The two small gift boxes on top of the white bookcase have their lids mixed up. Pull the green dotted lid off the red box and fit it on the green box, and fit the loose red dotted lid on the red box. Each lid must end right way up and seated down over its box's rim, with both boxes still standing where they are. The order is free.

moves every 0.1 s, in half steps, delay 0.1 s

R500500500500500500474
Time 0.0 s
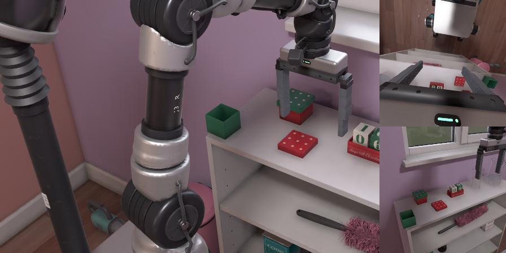C534 R546695528500600500423500564128e484595472

R500504517501500498500
R500512542503500497500
R501522575506500496500
R500528602509500493500
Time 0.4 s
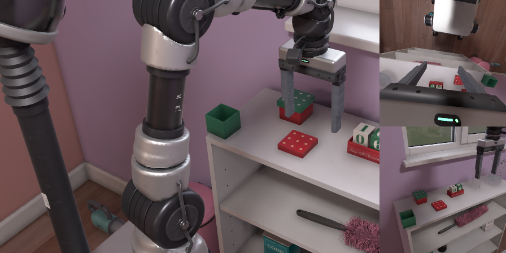C534 R546697534501600501423500564102e486596475

R502534620512500491500
R500536630512500491500
R500536632512500491500
R500536632512500490500
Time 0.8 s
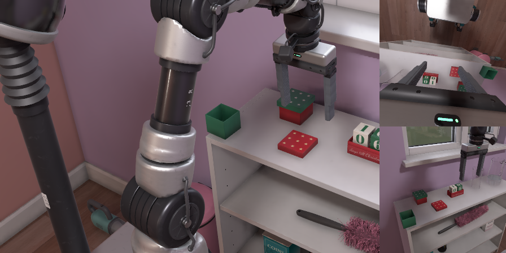C534 R546703556506600507423500564102e493600485

R500536632512498490500
R502536632514498490500
R502536632514500490500
R502536632514500490500
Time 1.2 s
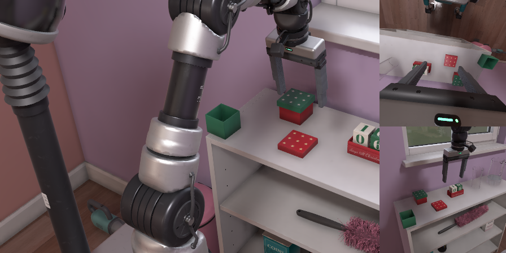C534 R546709579512598514423500564102e498606498

R500536632512500490500
R502536632512500490500
R502538630512500490500
R505542629514500490500
